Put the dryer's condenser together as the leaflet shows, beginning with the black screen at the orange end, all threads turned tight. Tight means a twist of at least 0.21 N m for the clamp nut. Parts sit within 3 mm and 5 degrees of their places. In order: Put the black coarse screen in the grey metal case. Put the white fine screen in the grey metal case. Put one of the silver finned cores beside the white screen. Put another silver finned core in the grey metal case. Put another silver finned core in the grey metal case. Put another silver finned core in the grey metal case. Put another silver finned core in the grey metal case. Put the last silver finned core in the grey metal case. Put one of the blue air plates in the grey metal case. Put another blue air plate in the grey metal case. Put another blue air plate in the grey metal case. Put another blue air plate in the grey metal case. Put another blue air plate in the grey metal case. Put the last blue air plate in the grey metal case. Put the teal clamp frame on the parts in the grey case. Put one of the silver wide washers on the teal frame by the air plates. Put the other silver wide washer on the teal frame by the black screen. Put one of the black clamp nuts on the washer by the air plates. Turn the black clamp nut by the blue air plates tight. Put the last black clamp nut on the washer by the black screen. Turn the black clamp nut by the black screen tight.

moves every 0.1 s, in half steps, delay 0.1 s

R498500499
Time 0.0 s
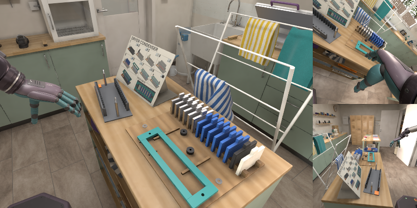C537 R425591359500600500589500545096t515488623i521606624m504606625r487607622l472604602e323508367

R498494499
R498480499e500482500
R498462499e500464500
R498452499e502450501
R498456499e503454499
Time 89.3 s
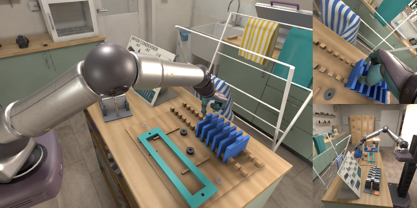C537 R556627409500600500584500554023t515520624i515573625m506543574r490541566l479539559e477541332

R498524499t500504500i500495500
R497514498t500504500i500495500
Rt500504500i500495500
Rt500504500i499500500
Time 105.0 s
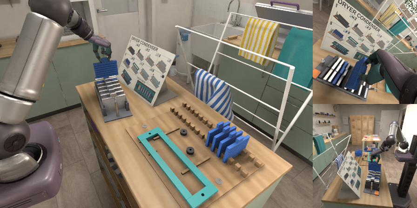C537 R431598481500600500592500539014t515526624i516565625m507545562r490543556l478542551e431523385

hold
hold
hold
hold
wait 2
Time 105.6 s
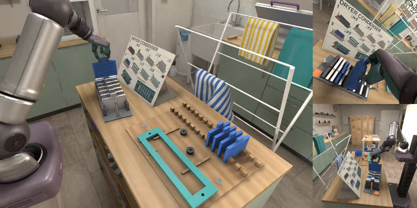C537 R430598482500600500592500539014t515526624i516565625m507545562r490543556l478542551e431523386

R500496496
R500496496500502500500
hold
R500498496
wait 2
R499522497
R501550498501500498500
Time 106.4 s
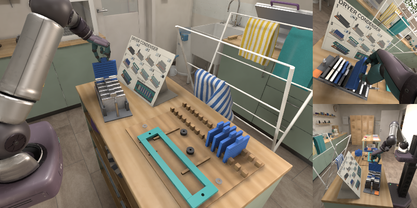C537 R430598482500600500592500538014t515526624i516565625m507545562r490543556l478542551e431523386

R501586498
R501608498
R499602497e510538535
R500588496
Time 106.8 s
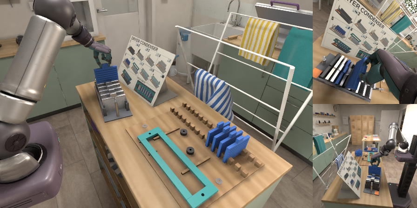C537 R431609482500600500592500538014t515526624i516565625m507545562r490543556l478542551e431526389

R498576495500500500500
R500576496
R497574496
R499564497t503519495
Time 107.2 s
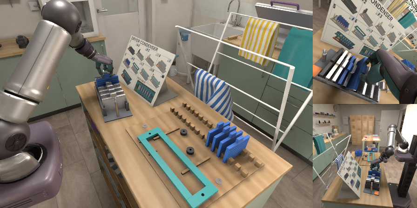C537 R431623482500600500592500538014t515526624i516565625m507545562r490543556l478542551e432531393

R497544496
hold
hold
hold
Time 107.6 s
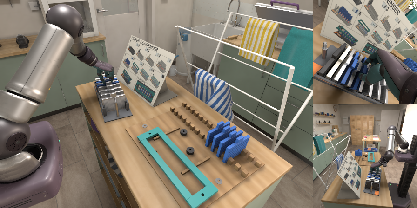C537 R431631482501600500592500538014t515526624i516565625m507545562r490543556l478542551e432535396

hold
Rt501510498i501491498
R499494497t500499500i500499500
R503472495t500498500i500502500
R513446489t500496500i500504500e509478475
R539426471500498500500t500491500i500511500m500499503r500499502l500499502e522460453
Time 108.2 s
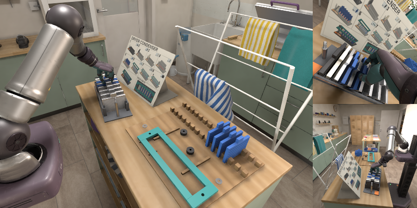C537 R431631482500600500592500538017t515524624i515567626m507545562r490543556l478542551e432534396

R569422451m500499506r501496503l500499504e532448431
R597440433500496500500t500495500i500506500r500499505l500499503e541446420
R612464423500496500500t500499500m500500506r500499503l501498503e542452416
R622484417500496500500m499500506r500501505l501498503e544460417
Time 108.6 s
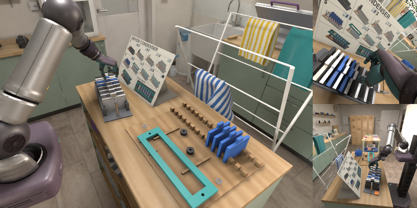C537 R439620476500600500592500539030t515516624i515577626m507544568r490540559l478540555e436527387

R626494415500496500500l501499503e541466420
R627496413500496500500m500500503r500501503e538470420
R627498413500494500500r500500502l500500502e535474421
R627498413e531478424
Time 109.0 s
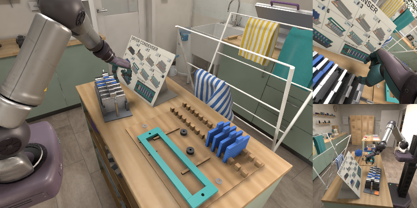C537 R459618464500600500591500542030t515516624i515577626m506544574r490541564l479539558e443521374

R627498413500494500500e531484428
R627498413r500499501e530488430
R627500413500496500500e531494433
R627500413500496500500e532498435
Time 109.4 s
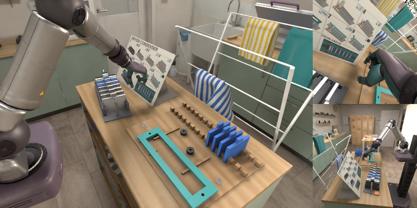C537 R479618451500600500590500544029t515516624i515577626m506544574r490541565l478538559e448518362

R627500413500496500500e533502436
R627500413500496500500e538508436
R627502413501496498500e541514436
R627502413503494499500e545520436
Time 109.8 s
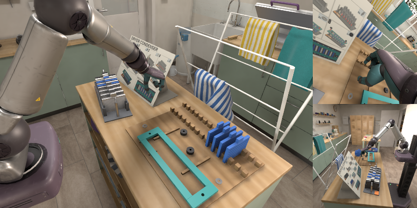C537 R499619438500600499589500546029t515516624i515577626m506544574r490540566l478538559e453518352

R627502413e548526435
R627502413500494500500
R629502414
R629502414500496500500
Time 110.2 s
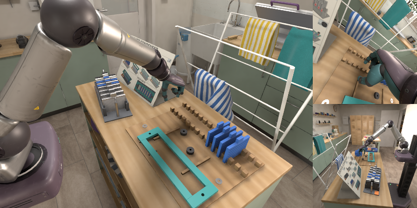C537 R519619425500600500587500549029t515516624i515577626m506544574r490540566l478538559e460521342

R627502413500496500500
R627502413503496499500e556566428
R627502413501496498500e558574429
R627504413501496498500e555580435
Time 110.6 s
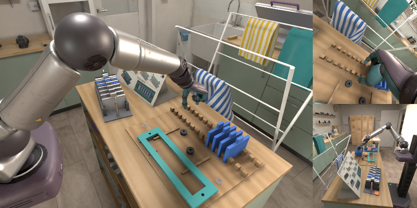C537 R539620412500600500586500551029t515516624i515577626m506544574r490540566l478538559e469529332

R623508415500494500500
R602522429
R576536446
R544532467
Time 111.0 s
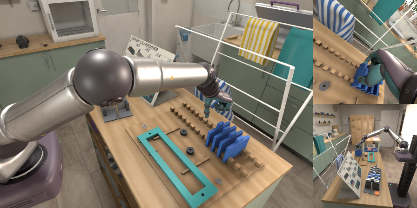C537 R559621399500600500585500553029t515516624i515577626m506544574r490540566l478538559e477542322

R521520482
R507506492501500498500
hold
hold
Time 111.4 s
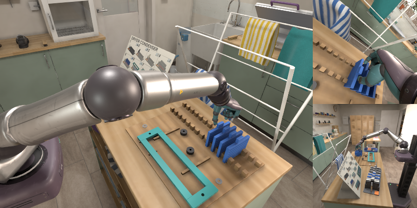C537 R564625395500600500584500554029t515516624i515577626m506544574r490540566l478538559e480547321

hold
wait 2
R496498503
hold
hold
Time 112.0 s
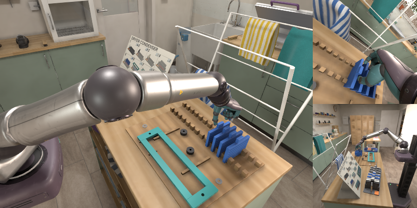C537 R564625395500600500584500554029t515516624i515577626m506544574r490540566l478538559e480547321

hold
hold
R498510499t500505500i500495500
R498522499
R498534499t500505500i500494500
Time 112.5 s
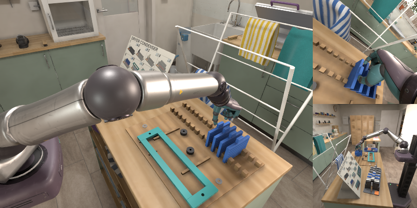C537 R564626395500600500584500554026t515518625i515575626m506544574r490540566l478538559e480547321

R498534499t500504500i500494500
R498526499t500504500i500494500
Rt500504500i500494500
Rt500505500i500494500
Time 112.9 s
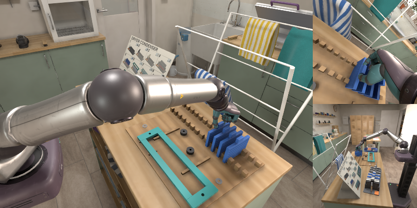C537 R564631395500600500584500554017t515523625i516568626m507544574r490540566l478538559e481549322

Rt500501499i500498499
Rt500507498i501492497m500500499r500500499l501501499
Rt501514496i502485495m500500497r500500497l501501498
R498494499t501519495i502482494l501500497
R498470499m500500497r500500497l501500497
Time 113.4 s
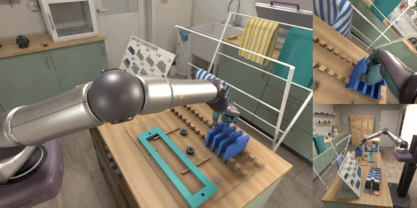C537 R564632395500600500584500554015t515525624i516565625m507544573r490540565l479539558e481549322

R498440499m500500497r500500497
R498402499m500500497r500500497l500500498e484472491
R496376500t502518495m500500497r500500497l500500498e479464493
R484362507e472452496
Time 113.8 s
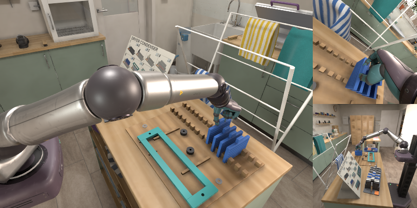C537 R564625395500600500584500554014t515525624i515565625m507544569r490540561l479539555e480546321

R467364518m500500497r500501497l500501498e466442504
R437388536500502500500e457432511
R409418552m500500497l500501498e449428517
R386452564500504500500m500500497r499501499e445428524
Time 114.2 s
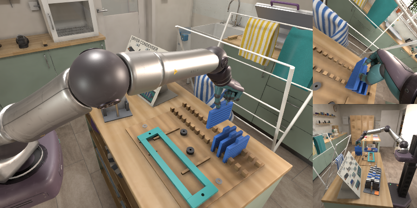C537 R561604398500600500585500553014t515525624i515565625m507544566r491541558l479540553e474538321

R375476572500504500500e443430532
R371490574500506500500e444434538
R369496574m500501499r500501499l500501499
R368498575500506500500
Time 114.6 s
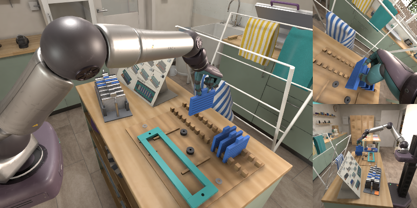C537 R543599408501600500586499552014t515525624i515565625m507544563r490541557l479541551e465526325

R368498575
R368500575499504502500
R368498575499504502500e451466551
R369498574499506502500e454472550
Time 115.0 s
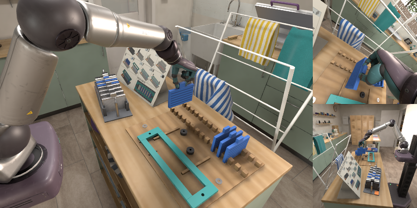C537 R522598421501600500587499549014t515525624i515565625m507545562r490542556l478542551e456517333

R369498574e458476550
R369498574500504500500e460480551
R369498574500504500500e463484553
R369498574500504500500e467488555
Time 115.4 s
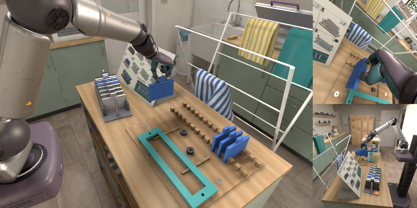C537 R502599433500600500588500547014t515525624i515565625m507545562r490542556l478542551e449513341

R369498574500504500500e472494558
R369498574500504500500e476498560
R369498574500506500500e478504563
R369498574e481508567
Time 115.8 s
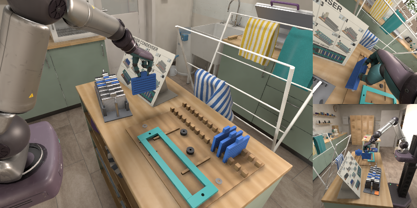C537 R482599445500600500589500545014t515525624i515565625m507545562r490542556l478542551e444511349

R369498574502504501500e481514570
R369498574502504501500e481518574
R369498574500504500500e480522581
R369498574500506500500e477526586
